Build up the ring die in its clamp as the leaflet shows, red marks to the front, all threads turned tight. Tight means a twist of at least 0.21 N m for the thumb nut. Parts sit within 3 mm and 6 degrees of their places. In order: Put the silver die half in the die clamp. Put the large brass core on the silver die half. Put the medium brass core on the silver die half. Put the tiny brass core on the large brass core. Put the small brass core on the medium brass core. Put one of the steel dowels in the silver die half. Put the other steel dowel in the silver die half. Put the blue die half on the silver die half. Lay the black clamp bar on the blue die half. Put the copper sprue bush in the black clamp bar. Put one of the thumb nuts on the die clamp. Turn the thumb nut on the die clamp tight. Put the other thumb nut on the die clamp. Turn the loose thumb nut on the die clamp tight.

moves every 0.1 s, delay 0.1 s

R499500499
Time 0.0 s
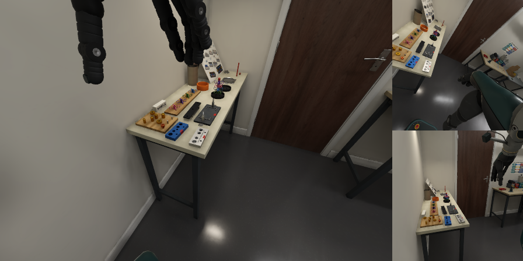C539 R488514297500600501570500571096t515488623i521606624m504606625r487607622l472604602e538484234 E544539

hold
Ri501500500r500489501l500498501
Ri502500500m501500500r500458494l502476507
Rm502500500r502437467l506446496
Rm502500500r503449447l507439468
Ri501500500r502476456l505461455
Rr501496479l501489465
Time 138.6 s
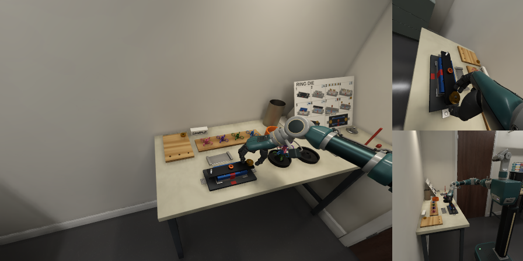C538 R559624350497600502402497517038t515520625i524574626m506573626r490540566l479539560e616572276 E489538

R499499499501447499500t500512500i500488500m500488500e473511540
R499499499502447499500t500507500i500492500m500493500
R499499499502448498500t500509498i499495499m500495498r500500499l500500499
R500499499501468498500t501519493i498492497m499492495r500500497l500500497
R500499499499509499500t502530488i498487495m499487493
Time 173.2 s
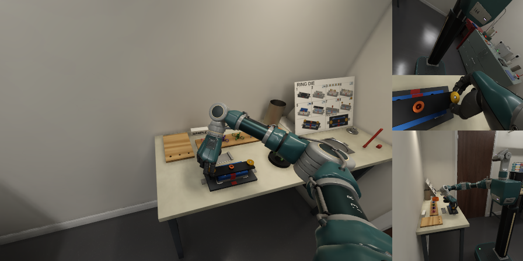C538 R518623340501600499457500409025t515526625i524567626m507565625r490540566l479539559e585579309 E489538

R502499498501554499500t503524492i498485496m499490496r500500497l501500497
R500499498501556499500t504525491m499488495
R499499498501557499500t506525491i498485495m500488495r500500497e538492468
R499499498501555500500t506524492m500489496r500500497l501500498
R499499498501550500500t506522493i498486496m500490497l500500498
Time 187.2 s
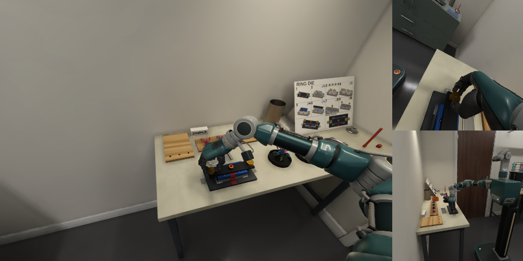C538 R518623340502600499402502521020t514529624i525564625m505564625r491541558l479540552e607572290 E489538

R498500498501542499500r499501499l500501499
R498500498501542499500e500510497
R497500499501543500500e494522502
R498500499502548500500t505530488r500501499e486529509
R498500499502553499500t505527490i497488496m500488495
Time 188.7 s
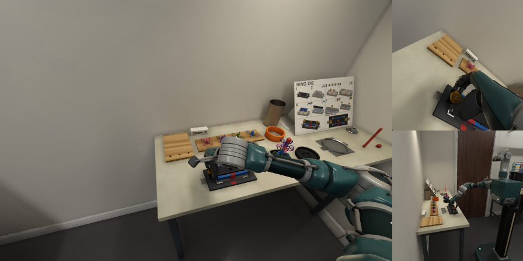C538 R518624340502600498459503591039t515519624i524573625m506573625r490540560l478540554e606581290 E489538

R499498500500454502500t500508500i500495500m500494500r500500505l501499505e511485490
R500499500500455502500t500513500i500489500m500489500
R499498501500461502500t500512500i500488500m500488500l500500502
R499498500501478502500t501504499i499497499m500497499
R499499499t501514495i499495497m500495496r500501498l500500498
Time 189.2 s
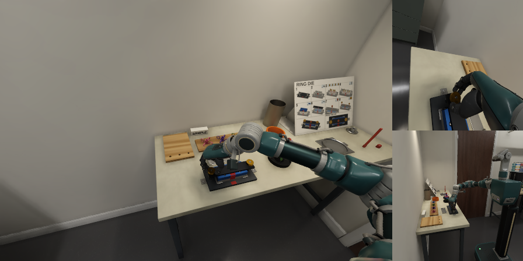C538 R518624340501600499407502537023t516526625i524564626m506565627r490540566l479539559e608578288 E489538

R499499499500500500500t501526490i498490495m499491494r500500497
R499499499500503500500t501529489i498487496m499488494l501500497
R498498499500506500500t501529489i498486496m500486495r500500497l501501497
R498498499501511500500r500500497
R498498500501520499500r500500497l500500498
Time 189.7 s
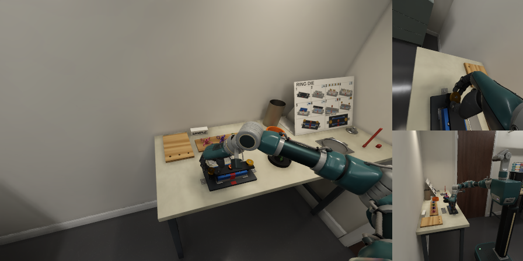C538 R518624340501600499409501541021t515529624i524564625m506565625r490540562l479540556e608578288 E489538

R499498500500529499500r500500497l500500498
R499499500501533500500
R499499500501534500500t508529489m498485494r500501497l500501498
R500498501501534499500
R500499501501533499500t512528489i497490496l500501498e489505512
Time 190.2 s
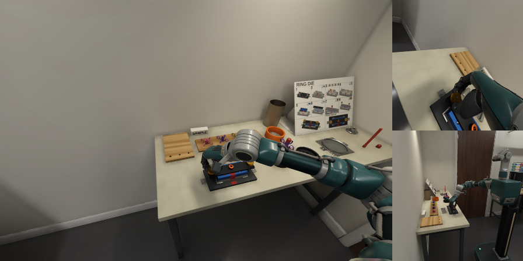C538 R517624340501600499443502582020t508529623i524562625m506566626r490541558l479540553e607580289 E489538

R500499501501532499500t513528490i497491497r499501499
R500498501501532499500
R502499501501532499500
R504499501500528499500m500483492r500501499l500501499
R505499500500517498500t498520492m500482492
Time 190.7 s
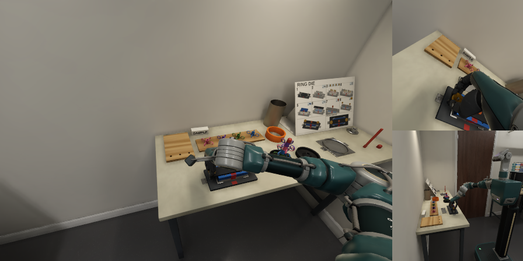C538 R517624340500600499495501600011t522537622i523558624m506567626r490542557l478541551e599584297 E489538

Rt494516493i499491497m500483493r500501499
Rt493508497m499485494
Rt492507498i499493498m498486495
Rt495505498i499494498m498486495l500500501
Rt493496502i500501500m499493497r500499502
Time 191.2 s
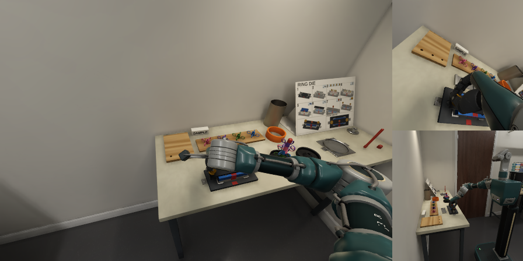C538 R517623340500600500505500600000t526547619i523557624m506565626r490543556l478542551e597584298 E489538

Rt491482505i501511502m500503499r500498506l501498505
Rt490474505i501514501m500508499r500498509l501497507
Rt489470506i501515501m500509500l500498504
Rt484469505i500508500l500500502
Rt487481500m500502500r500500502l500500502
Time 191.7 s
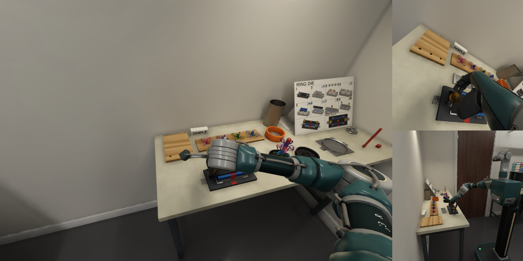C538 R518623340501600499505500600039t517519625i524573625m506573625r490540565l478539557e597584298 E489538

Rt496498500
R498500499500495500500t501505500
R499500499500479500500t504508500l501500501
R500499498499464500500
R500499498499458501500e527484476
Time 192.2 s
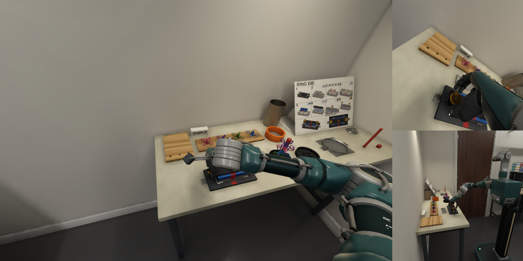C538 R518624340502600499477502597039t515519624i523574625m506573625r490540566l479539559e602582293 E489538

R500499499500457501500
R499499499500457501500
R499499500500457501500t500503500i500497500m500497500
R500499500500457501500t500508500i500491500m500491500
R500499500500463502500t500511500i500489500m500489500
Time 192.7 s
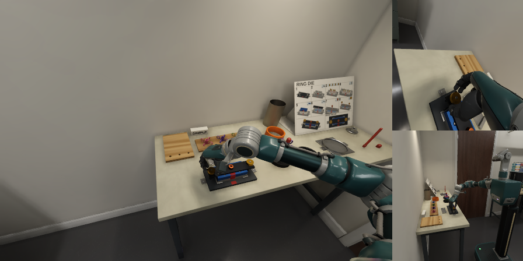C538 R518624340503600499414503551032t515523624i523570625m506570625r490540566l479539559e608577288 E489538

R499498499500480502500t500510500i500490500m500493500
R499499499t500498500i500498500m500501500
Rt500508497i499497498m500497498r500500499
R499500499500502499500t501520493i498492497m500491496r500500497l500500498
R499500499500506500500t503531488i498486495m499486494
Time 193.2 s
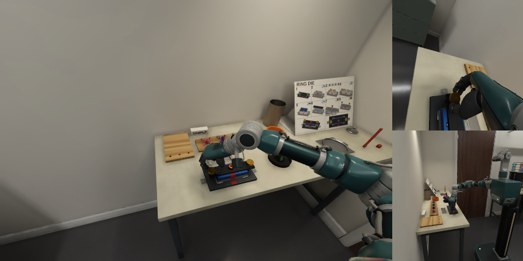C538 R518624340501600499407502537023t515526624i523565625m506565625r490540565l479539559e608577288 E489538

R499499499500511500500m499486494r500500497l501500497
R499499499500520500500t503530489r500500497
R499499499500529499500l501501498
R499499499501533499500t504529489m500485494r500500497l500500498e501497500
R499499500501534499500t507529489l500500498
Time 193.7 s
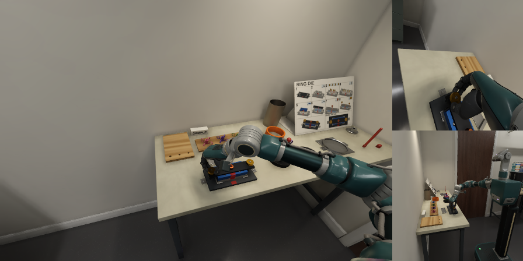C538 R518624340501600499429502570020t510528623i524563625m506565625r490540561l479540555e608577288 E489538

R499499500501533500500r500501497l500500498
R499499500500533500500t512528489r500501497l500501498
R499499499500532500500
R500499499500532499500t517529490m498484493r500501498l500501498
R498499497500531499500
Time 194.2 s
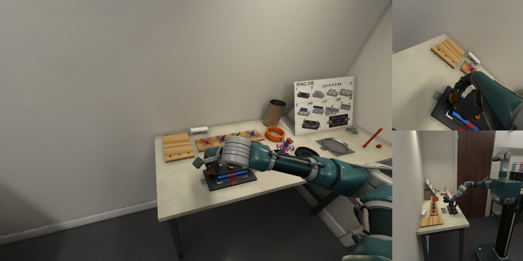C538 R518624340501600499481501598018t507530623i525564625m506563625r490541557l479541552e602581293 E489538

R497499497500526499500t518527490i497485495m499487494r499501499l500501499
R494499497500514500500m500492496r499501499
R493499498500505500500t518523491m500494497r499502499
Rt519522492m500494498
Rt520522492i496485495m500495498
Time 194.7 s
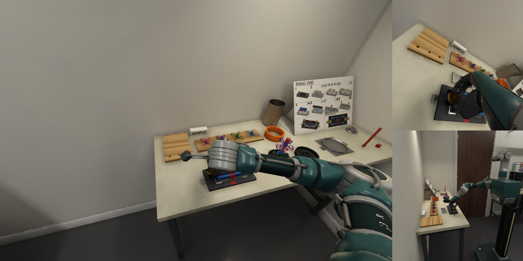C538 R518624340502600500506500600015t507532622i525564625m505559623r490543556l478542551e596584298 E489538

Rt512515496i497490497m500496499
R494498497t503504499i499498499m500499499r500499500
Rt500499500i501500500m500501500
R494498498t501499500i501501500
Rt503498500i501502500m500501499
Rt503499500i500503500m500501499
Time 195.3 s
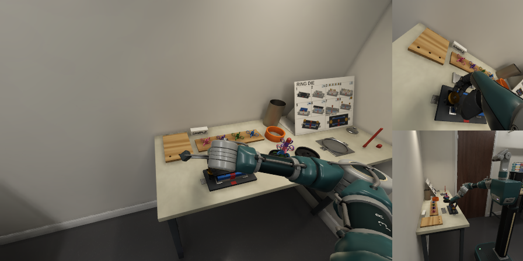C538 R518623340501600500506500600021t504528623i525566625m505563624r490542556l478542551e596584298 E489538

R497498498t505494500i500507500m500506499r500499502l500499501
R497493498t508491501i499507500m501510500r500499506l500500503
R498488497t510490501i499505500m501511501r500500505l500499503
R500486497t506496501m501506501r500499503l501498506
R501482495500497500500t502497501i499503500m500504501r500500502
